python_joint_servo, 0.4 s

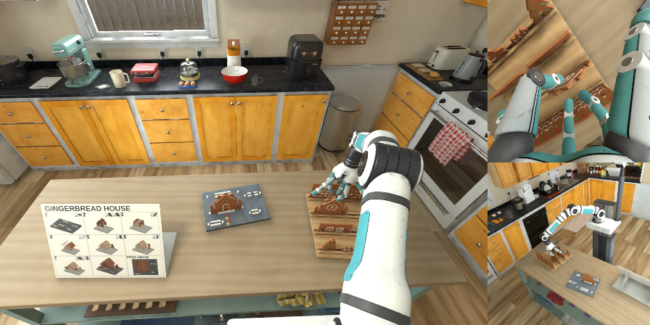R joints 23 60 63 4 71 -19, 643 -232 1021, -19 16 -97, 97 -8 -21, 37, tips 0 -27 147, 112 -36 130, 15 21 147, -15 21 147, -113 -37 129. Torso joints 842. Base. Camera 26 183 1794, 73 -2 -68, -3 -100 0
arm.servo_j([0.408, 1.045, 1.099, 0.074, 1.241, -0.340])
arm.gripper.move(0.037)
arm.move_thumb(0.000, -0.027, 0.147)
arm.move_index(0.112, -0.036, 0.130)
arm.move_middle(0.015, 0.021, 0.147)
arm.move_ring(-0.015, 0.021, 0.147)
arm.move_little(-0.113, -0.037, 0.129)
torso.move(0.842)
base.move(0.000, 0.000, 0.000)

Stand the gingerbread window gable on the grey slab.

arm.servo_j([0.407, 1.059, 1.100, 0.075, 1.227, -0.340])
arm.gripper.move(0.029)
arm.move_thumb(0.000, -0.022, 0.147)
arm.move_index(0.113, -0.037, 0.129)
arm.move_middle(0.013, 0.017, 0.147)
arm.move_ring(-0.013, 0.018, 0.147)
arm.move_little(-0.113, -0.037, 0.130)
